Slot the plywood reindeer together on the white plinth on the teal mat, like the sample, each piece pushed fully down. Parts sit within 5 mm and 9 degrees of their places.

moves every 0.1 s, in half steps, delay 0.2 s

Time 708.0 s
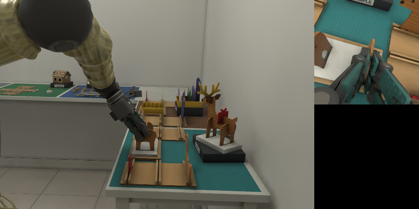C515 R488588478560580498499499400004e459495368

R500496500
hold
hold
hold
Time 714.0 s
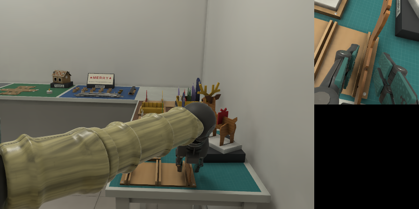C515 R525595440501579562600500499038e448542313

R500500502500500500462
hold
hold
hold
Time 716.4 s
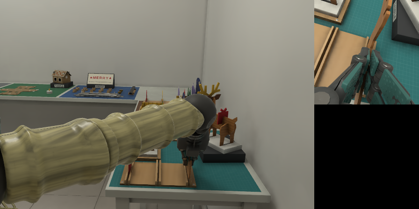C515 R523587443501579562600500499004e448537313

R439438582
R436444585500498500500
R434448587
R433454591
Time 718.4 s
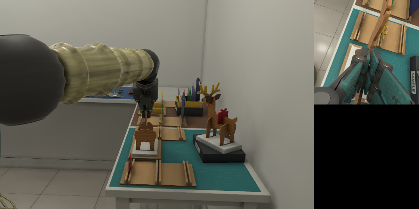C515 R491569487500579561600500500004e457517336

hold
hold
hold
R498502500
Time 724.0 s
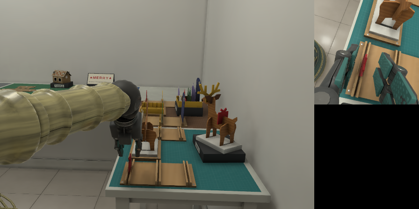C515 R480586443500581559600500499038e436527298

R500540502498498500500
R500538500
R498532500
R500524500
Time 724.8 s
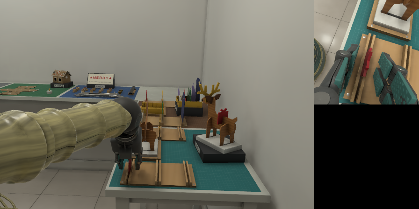C515 R480596443499581558600501500038e437532299

R500498500500500500462
hold
hold
hold
hold
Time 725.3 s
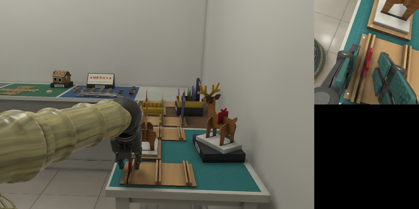C515 R480596443500581558600500500026e437532298

hold
hold
hold
R500476502
R500448502500504500500
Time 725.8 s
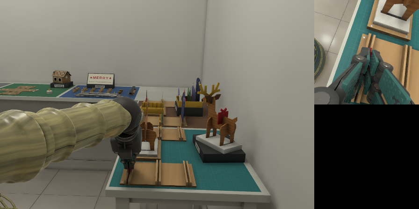C515 R480596443500581558600500500003e437532298

R502426508500520500500
R503416516500536500500e493430504
R506416527500546500500e500418518
R506422538500550500500e507412533
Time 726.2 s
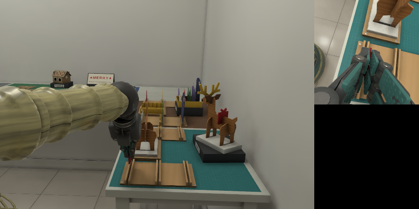C515 R481585444505581558600500490003e436525298

R509430543500552498500e511408545
R509438545500552500500e516414558
R510444549500554500500e522422569
R509450551500554500500
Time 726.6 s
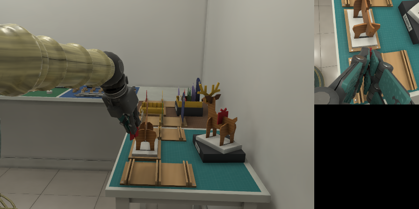C515 R482569451526581552589500455003e437507305

R509456555500554500500
R510460559500554500500
R511466563500554500500
R512472567500554500500
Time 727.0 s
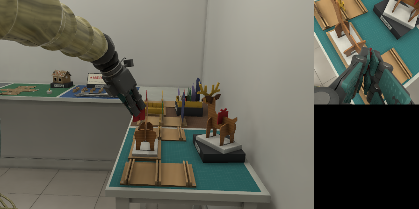C515 R484558462544582537565500424003e442491321

R513486571500554498500
R511502573500552498500e528470635
R509528563500548500500
R508550547500542500500
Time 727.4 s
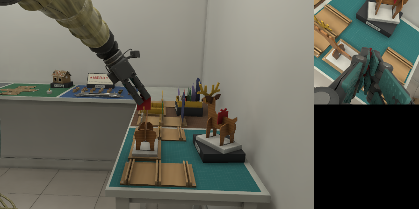C515 R487554477556581517530499405003e447479346

R504554528500532500500
R500544512500522500500
R500522502500512500500
hold
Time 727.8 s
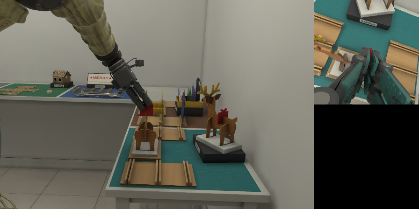C515 R489563486558581501503499400003e452479369

R500500498
hold
hold
R498504500
R498508498
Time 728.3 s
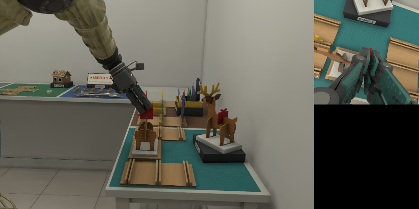C515 R489565485558581499499499400003e453480372

R498510498500498498500
R500512500
R500512500
R500512500
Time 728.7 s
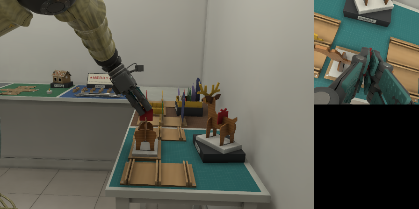C515 R488567485559581499500499400003e453480372

R498510500
R498510500
R500512500
R500512500
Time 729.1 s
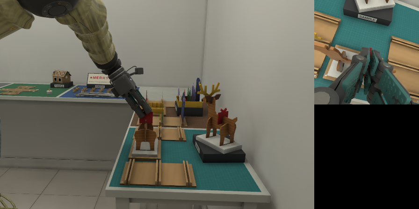C515 R488569485559581499500499400003e454481373

R500512500
R500512500
R500512502
R500510502
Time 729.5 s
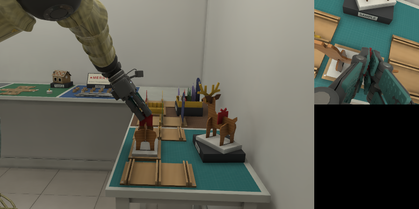C515 R488572485559581499500499400003e455483373

R498510500
R498510500
R500510500
hold
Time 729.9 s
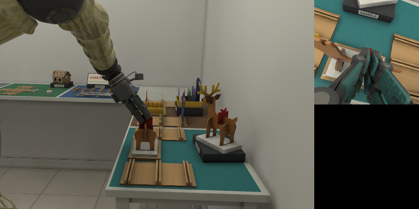C515 R488574485559581499500499400003e455484374

hold
hold
R500502500500500502522
R500500500
hold
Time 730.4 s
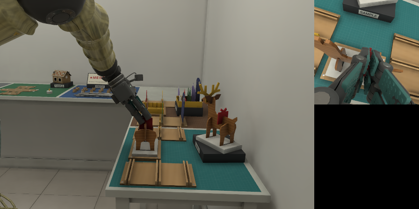C515 R488575485559581499500499400003e455484374

hold
hold
hold
hold
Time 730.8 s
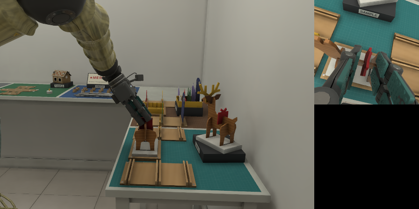C515 R488575485558581499500499400028e455484374

R500474500500500500510
R500446500
R498418502500494502500
R499404506499484506500
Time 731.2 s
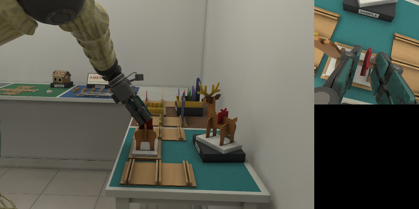C515 R488573485558581499500499400029e455483373

R498406521498470511500
R494424540499458516500e497504476
R493448557498452519500e511524496
R493468567494450520500e520532518
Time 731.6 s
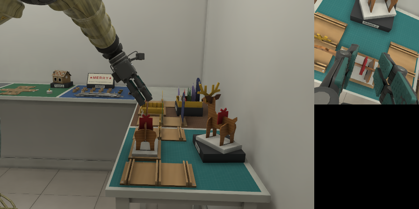C515 R488554487555584506512499401038e451476368

R491486573491448518500
R488500572491450518500
R489512568489450517500
R491518565489448517500
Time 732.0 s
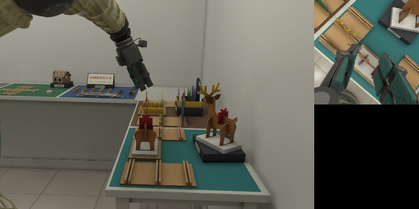C515 R486546501537591519547499412038e454482371

R491524563487448515500
R490530561486450513500
R489538557484450510500
R491546555484448510500
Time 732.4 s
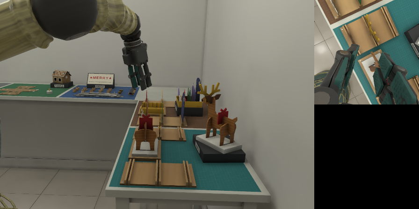C515 R484549515518596520576500435038e459492384

R492554551483450508500
R495564544481450506500
R495576534480452504500
R495586526484456501500
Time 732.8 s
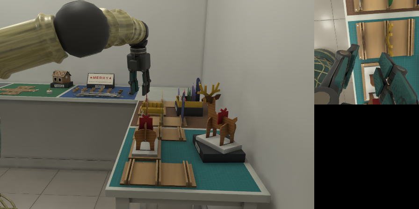C515 R482559527504599512595500468038e461501401

R497592513490472500500
R499594504496488499500
R500578500
R500554500
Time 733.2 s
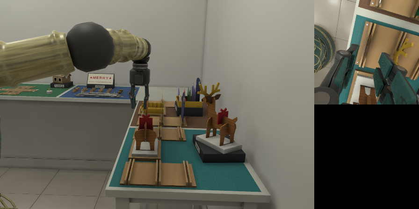C515 R481577532499600500600501498038e461512414

R500526500
hold
hold
hold
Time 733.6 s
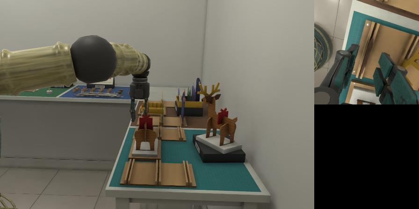C515 R481590533500600500600500499038e462518415

hold
R500514498
R500530498
R500540498
R502538500
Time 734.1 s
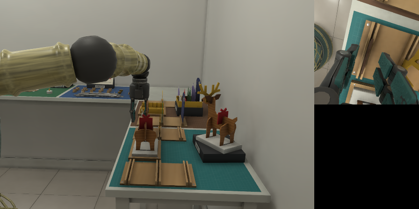C515 R481592532500600500600500499038e462519415

R500530500500500498500
R500522500
R500512500
hold
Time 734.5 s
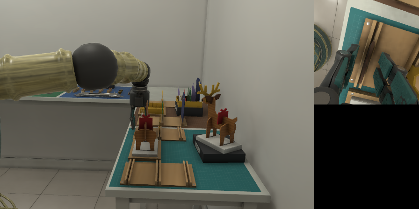C515 R481598532500600500600500499038e462522415

hold
hold
hold
R500500498500500500462
hold
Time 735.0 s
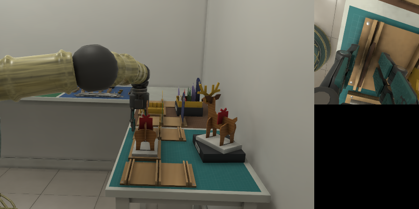C515 R481600532501600500600499499038e462523415

hold
hold
hold
hold
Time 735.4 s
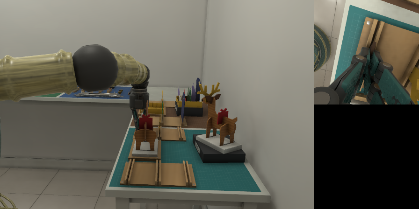C515 R481600532501600500600499499003e463523415

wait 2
R498474500
R500448500500504500500
R501426496500518500500
R502416489500534500500
R505414483500546500500
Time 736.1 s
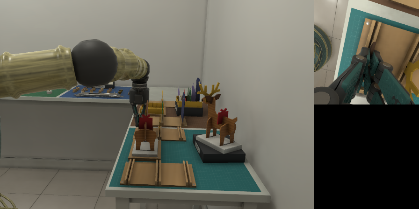C515 R481593532501600500600499496003e462520414

R506418478500550500500
R507426476500552502500
R508430472500552502500e495460475
R508434470500552500500e494462473
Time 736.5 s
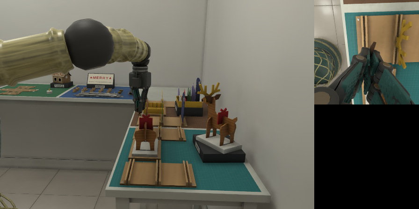C515 R482573527501600500591499459003e461506409

R508438468500552500500e492458471
R511440465500552500500
R513442463500552500500
R514442458500554500500
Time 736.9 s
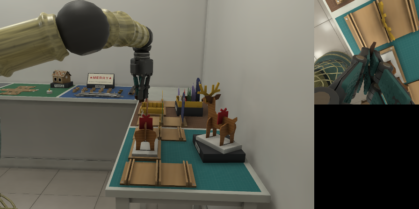C515 R484560521501600500568499427003e459497403

R513446454500552500500
R513450446500552500500
R514462440500550500500
R518492441500548500500
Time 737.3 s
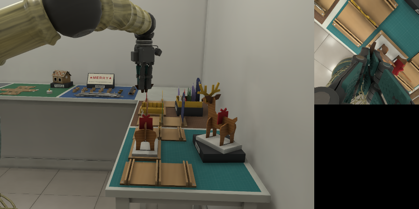C515 R487549512502600500540499408003e457490397

R515526452500542502500
R508542472498532502500
R503540487498520500500
R500524498500510500500
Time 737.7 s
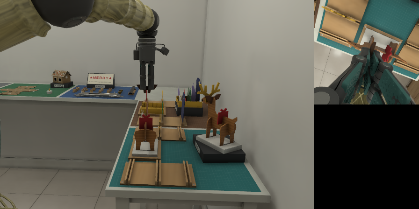C515 R490550501501600500507500400003e456485386

hold
hold
hold
hold
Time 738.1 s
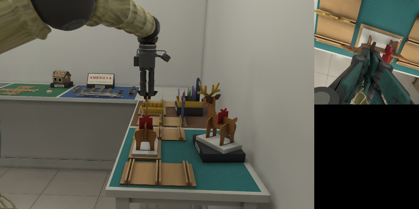C515 R491554500501600500500500400003e456486385

R500504500
R500510500498500500500
R500512500
R500512502
R498510500
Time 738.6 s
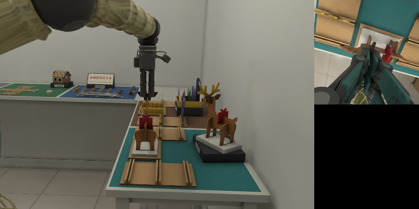C515 R491555500501600499500499400003e457487385

R498510500
R500510500
R500512500
R500512500
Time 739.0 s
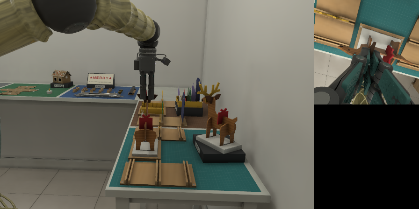C515 R491558500501600499500499400003e457488386

R500512500
R498512500
R498512500
R500510500
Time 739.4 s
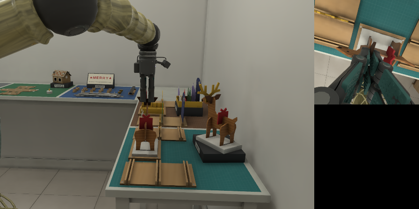C515 R491561500501600499500499400003e458489386

R500510500
R500512500
R500508500
R500504500
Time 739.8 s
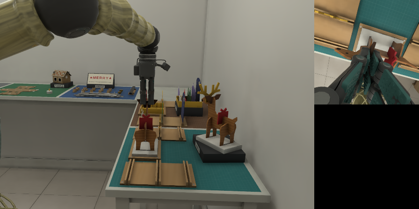C515 R491563500501600499500499400003e458490386

hold
hold
R500502500500500500532
R500500500
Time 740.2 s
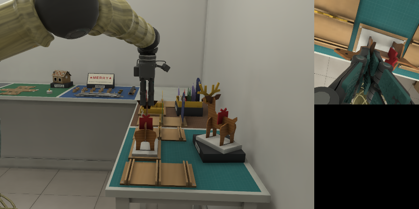C515 R491563500501600499500499400003e458490386

hold
hold
hold
hold
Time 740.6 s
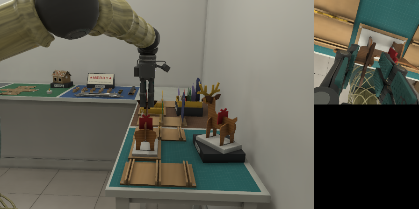C515 R491563500501600499500499400038e458490386

hold
hold
hold
hold
R500472500
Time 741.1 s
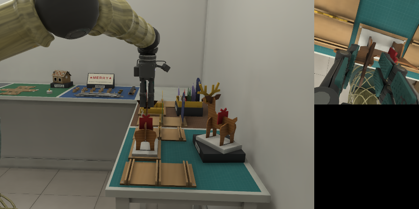C515 R491563500501600499500499400038e458490386

R501446504500496500500
R506432517499478496500
R514442536501458494500
R523468552502448491500
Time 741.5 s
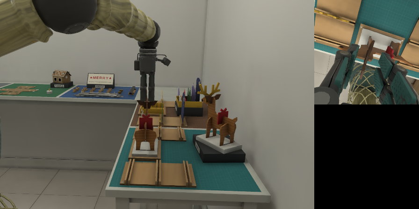C515 R491556501501600499503499400038e457488386

R529498559502442491500
R527518560502440491500
R524528556504440491500
R520534549506440491500
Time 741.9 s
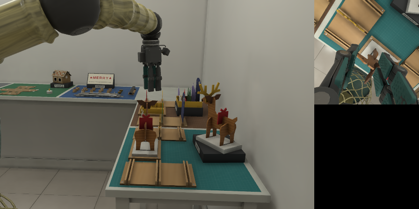C515 R496551513507600502546499411038e457491397

R520538545507440493500
R518544539507442494500
R516550538509442494500
R513556534509440494500
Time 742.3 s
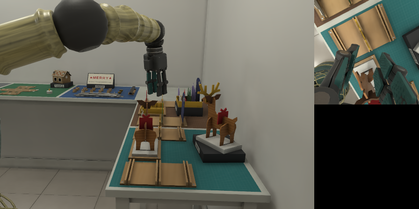C515 R500558522509599509577499436038e459498401

R512558528509442496500
R509562523510446498500
R506562517510452498500
R502556512506462499500
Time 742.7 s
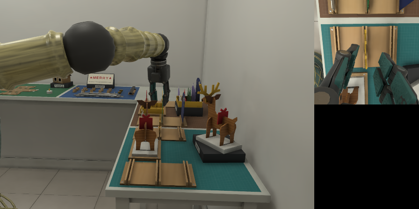C515 R503572530504598520598500479038e463514404

R501542506504474499500
R498522502502486500500
hold
hold
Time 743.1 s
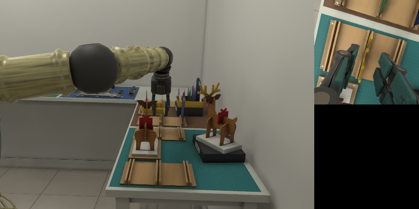C515 R504581531500597523600500499038e465521404

hold
R500516500
R500530498502500500500
R500538500
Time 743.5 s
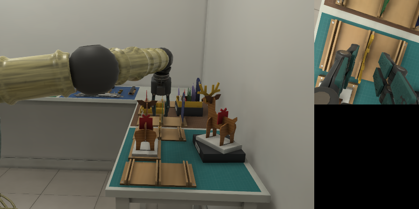C515 R503582531500597523600500500038e465523404

R500538500
R500532500
R500522500
R500510498
